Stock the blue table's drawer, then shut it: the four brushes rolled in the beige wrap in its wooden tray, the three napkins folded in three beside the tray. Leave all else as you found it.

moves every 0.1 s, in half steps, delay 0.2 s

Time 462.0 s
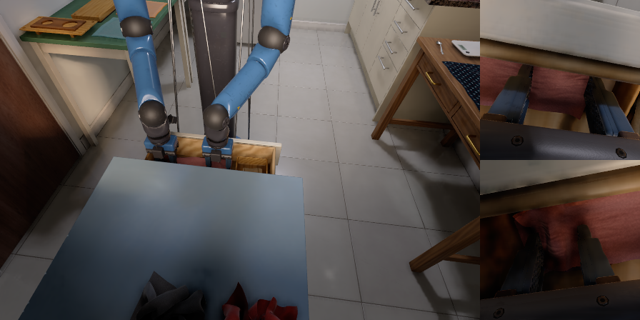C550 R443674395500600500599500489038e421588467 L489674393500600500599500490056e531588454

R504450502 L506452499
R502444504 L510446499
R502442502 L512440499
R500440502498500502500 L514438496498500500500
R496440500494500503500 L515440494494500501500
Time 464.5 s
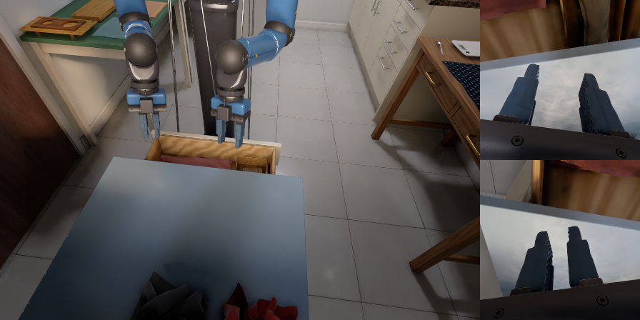C550 R443627382495595469595514527020e418587474 L499627376498595469587487453044e536587464

R510476461491470509495 L500476462487530491494
R511476455491470513500 L497476456487530489500
R513474450490470515497 L497474450489530487494
R514474444490472517500 L498474446488528485500
R514476442490472517500 L498474444486528485494
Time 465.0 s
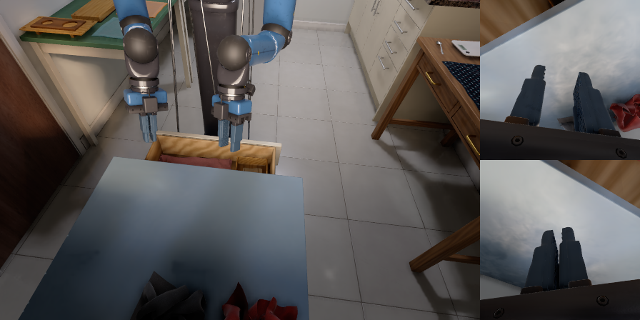C550 R446620370495591459581528552000e421588466 L498620364496591459569473432026e533588459

R514474442490472517500 L496476444486530485500
R514474442490470517500 L496476446486530483494
R514474442490470517500 L496474444486528483500
R514474442490472517500 L496472444486528485495
R516474442490472517500 L496472444486528485500
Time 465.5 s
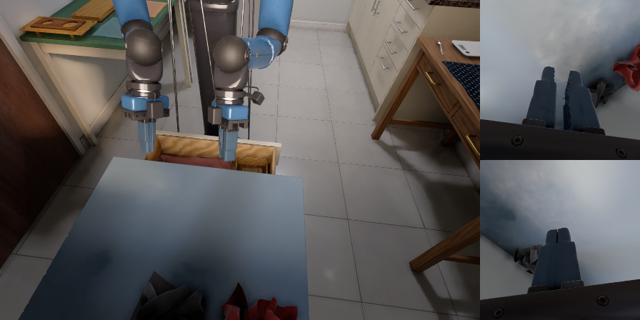C550 R450613354493586449558545568000e426588454 L497614349496586449542455421014e528588449

R516474442490470517500 L496474444486530485497
R516474444492470517500 L496474444486530485500
R516474444492472517500 L494474446486528485497
R516472442490472517500 L494474446488528485500
R514474442490472517500 L496474444488530485500
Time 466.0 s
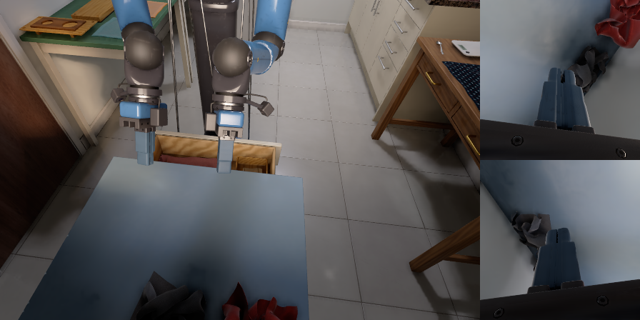C550 R454606338495580440529558576000e430586443 L496606333493580440512441420000e525587439

R516474444490470517500 L494474444486530485500
R516476448490472515500 L495476450487526487500
R511484469493484509500 L497484470491516493500
hold
hold
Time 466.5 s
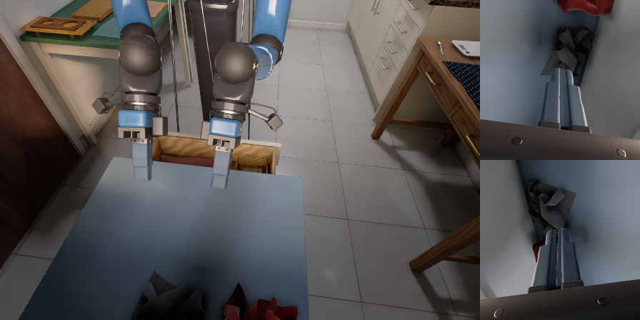C550 R458600324499574433502567574000e433583434 L495601320486574435486433427000e523585430

R498498502 L500498502
hold
R500506500e500506500 L500506500e500506500
R500520500e500520500 L500520500e500520500
R500534500e500534500 L500534500e500534498
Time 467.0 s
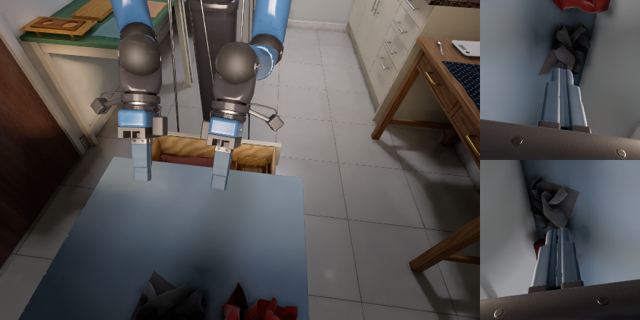C550 R458601324499574433502567574000e432583434 L495601320486574434486433427000e523586430

R500544500e500540500 L500544500e500540500
R500552500e498542502 L500550500e500542502
R500546500e500542502 L500546500e500542502
R500542500e500542500 L500544502e500542500
R500538500e500542500 L500540502e500542500
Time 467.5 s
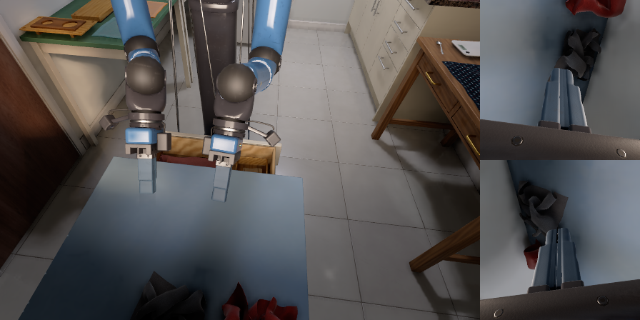C550 R458614324499574433502567574000e432594435 L495614320486574434486433427000e523596431

R500538502e500542500 L500540500e500542498
R500540500e500542500 L500540500e500540498
R500542500e500540500 L500542500e500540500
R500538500e500540500 L500538500e500540500
R500540500e500540500 L500538500e500540500
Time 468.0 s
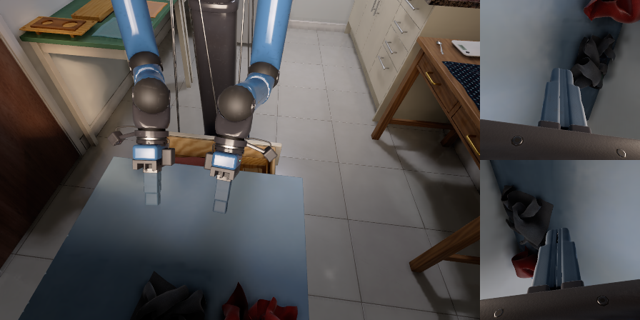C550 R458624324499574433502567574000e432605435 L495625320486574434486433427000e523608431

R500538500e500540500 L500538502500500498500e500540498
R500532502e500540498 L500532502e500540498
R500520502e502534496 L500522500e499534494
R500508500
hold
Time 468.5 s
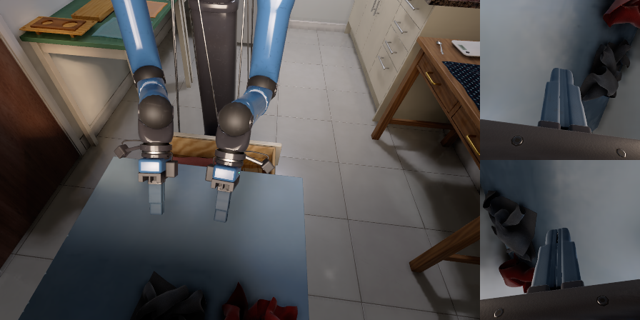C550 R458634324499574433502567574000e432616434 L495634320487574434486433427000e523619430

hold
hold
hold
R503506473 L495504472
R506508449 L488508445
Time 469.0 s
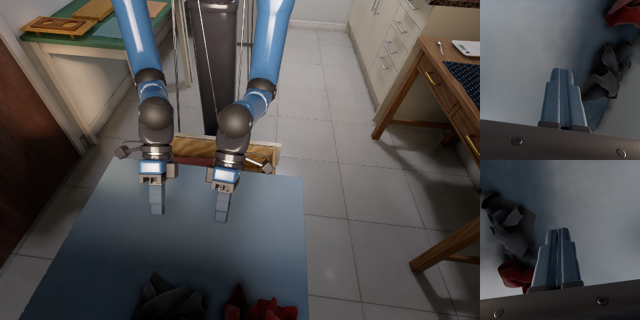C550 R458634323499574433502567574000e432616434 L495634319487574434486433427000e523619430

R507510439 L487510435
R509510439 L487510435
R510508441 L487508437
R508506443500498502500 L487506439
R508508441 L485506439
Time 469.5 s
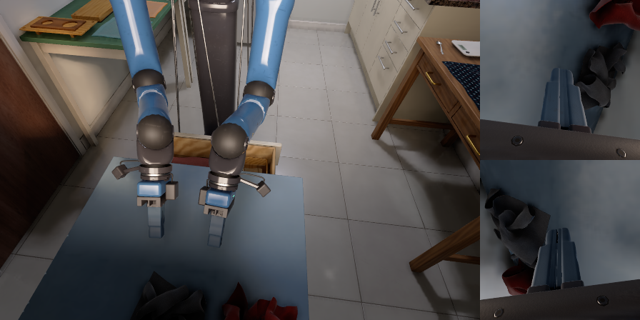C550 R460636308499574433502567574000e436610421 L491637303487574434486433427000e520614416

R506508445500500500500 L486506443
R504504467 L492504465
R501500490
L500498502
hold
